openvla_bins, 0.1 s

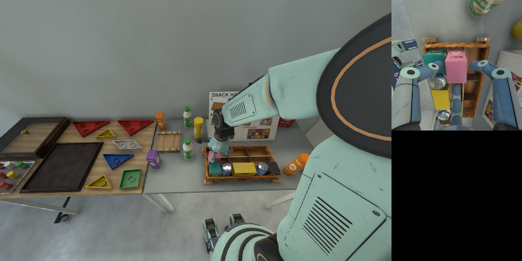R 99 115 630, -2 62 78, 49 -68 55, 58, tips 0 -37 146, 32 18 146, -32 19 147. Base. Camera 1490, 0 -63 -78

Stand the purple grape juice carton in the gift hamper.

116 121 121 128 125 124 103 128 128 128 128 128 128 128 128 128 128 128 128
